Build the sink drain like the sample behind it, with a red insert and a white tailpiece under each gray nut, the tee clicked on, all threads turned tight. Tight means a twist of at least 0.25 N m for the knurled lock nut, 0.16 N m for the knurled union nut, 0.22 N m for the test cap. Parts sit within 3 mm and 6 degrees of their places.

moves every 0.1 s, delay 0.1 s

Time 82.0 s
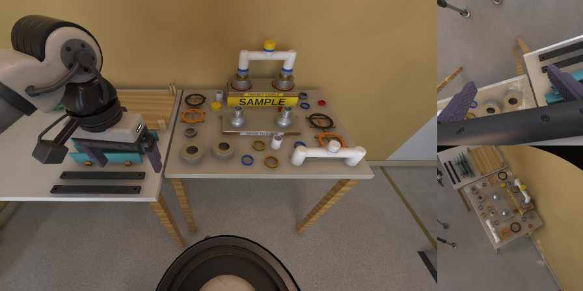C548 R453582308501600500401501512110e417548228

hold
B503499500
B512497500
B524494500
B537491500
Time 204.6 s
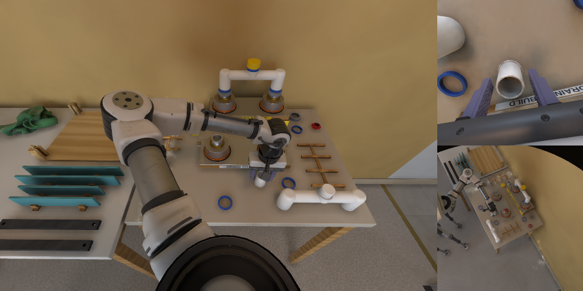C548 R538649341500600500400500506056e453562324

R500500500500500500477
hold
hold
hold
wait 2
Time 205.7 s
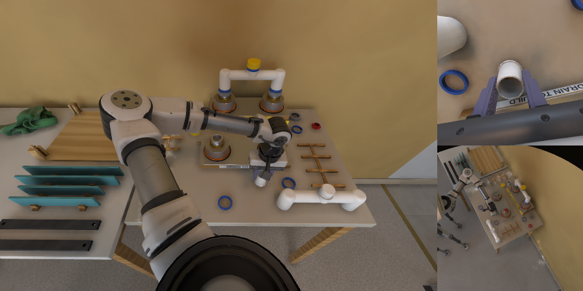C548 R538645341500600500400500506037e453561324

R508453519e507478498
R513454529e515481503
R516460537e520487508
R519466542499500500500e526492512
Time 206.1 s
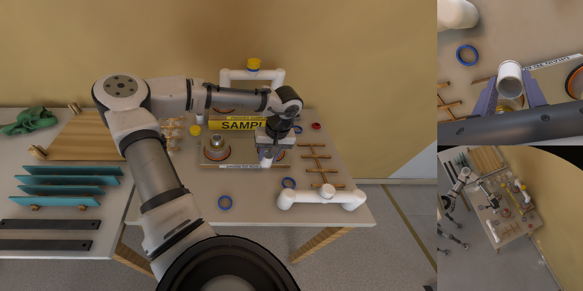C548 R542627350500600500400500506037e455553323

R520471545e530495514
R520479545e532501515
R519487542e531503514
R513502530
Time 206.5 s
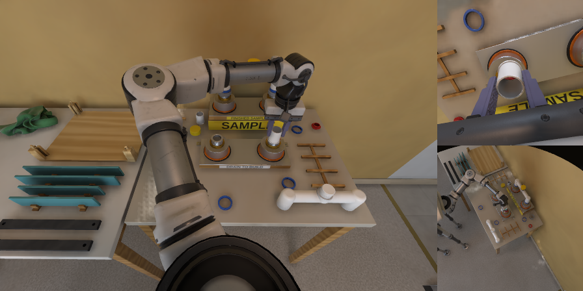C548 R551616370500600499400500506037e470552330

R507512517
R502513506
R501507501
R500503500
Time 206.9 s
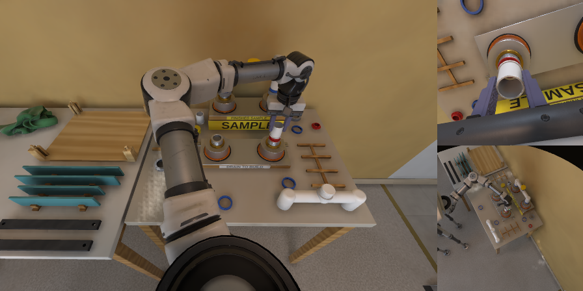C548 R553619374500600500400500506037e473554332

R500501500
hold
hold
R500501499
R500502499
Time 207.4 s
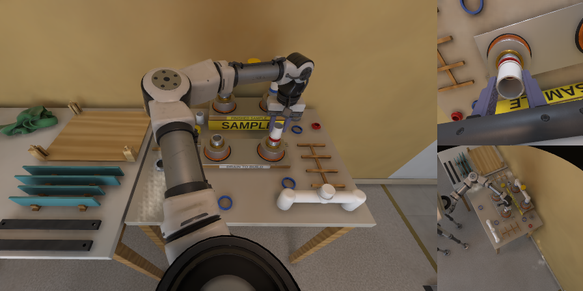C548 R553620374500600500400500506037e473555332

R500503500
hold
R500502500
R500502500
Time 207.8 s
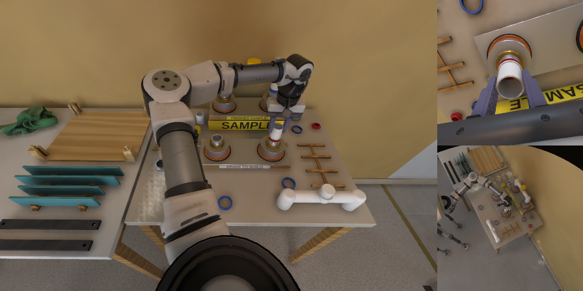C548 R553620374500600500400500506037e473555332

R500503500
R500503500
hold
hold
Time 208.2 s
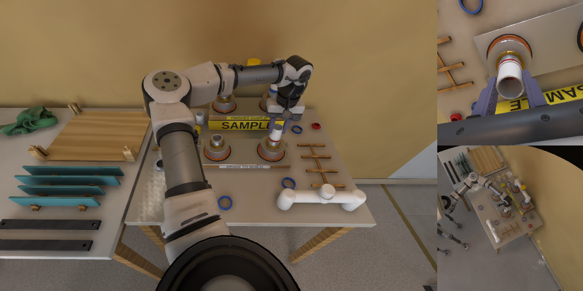C548 R553621374500600500400500506037e473556332

R500500500
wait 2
R500501500
R500502500
R500503500
R500503500500500500513
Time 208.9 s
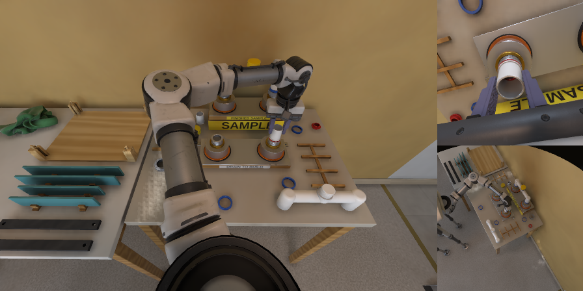C548 R553622374500600500400500506037e473556332

hold
hold
hold
hold
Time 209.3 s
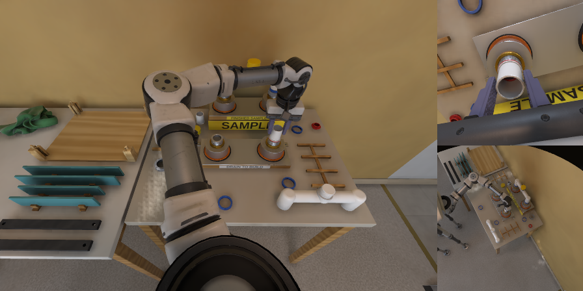C548 R553623374500600500400500506048e473556332

hold
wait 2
R500487500
R501475502500497500524e503485497
R504469510500485501500e511482498
